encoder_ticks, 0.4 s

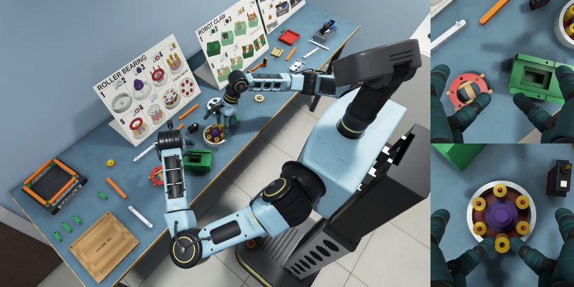R joints 47 25 -56 92 -117 80 -118, 494 -14 67, 7 42 -91, 98 -18 -1, 112, tips 19 -66 131, 19 66 131, -19 15 130, -19 -15 130. L joints 38 53 -37 111 65 -81 91, 511 217 130, 32 -26 -91, -64 -77 0, 112, tips 19 66 131, 19 -66 131, -19 -21 131, -19 21 131. Torso joints 699. Base. Camera 40 538 1030, 35 -41 -84, -76 -65 0
2585,2327,1414,3097,719,2953,707,112,19,-66,131,19,66,131,-19,15,130,-19,-15,130,2477,2656,1629,3315,2787,1122,3078,112,19,66,131,19,-66,131,-19,-21,131,-19,21,131,699,0,0,2048

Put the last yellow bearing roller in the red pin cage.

2574,2326,1407,3085,712,2935,697,112,19,-66,131,19,66,131,-19,1,124,-19,-2,124,2477,2656,1628,3314,2787,1122,3078,112,19,66,131,19,-65,131,-19,-21,131,-19,22,131,699,0,0,2048
